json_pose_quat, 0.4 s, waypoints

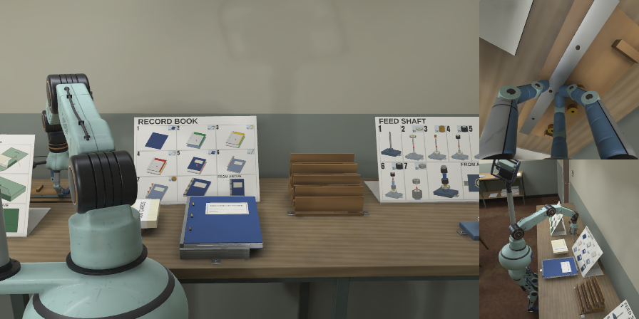R 598 290 24, 0 1 -100, 100 -3 0, 12, tips 0 -26 146, 6 5 147, -7 5 146. Base. Camera -915 -233 683, 94 -5 -34, -5 -100 1
{"arm": {"position": [0.598, 0.290, 0.024], "rotation": [0.003, -0.717, -0.697, -0.002], "gripper": 0.012, "thumb": [0.000, -0.026, 0.146], "index": [0.006, 0.005, 0.147], "middle": [-0.007, 0.005, 0.146]}, "base": [0.000, 0.000, 0.000]}

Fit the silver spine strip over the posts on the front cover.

{"arm": {"position": [0.598, 0.290, 0.030], "gripper": 0.000, "thumb": [0.000, -0.019, 0.144], "index": [-0.003, -0.002, 0.141], "middle": [0.003, -0.002, 0.140]}}
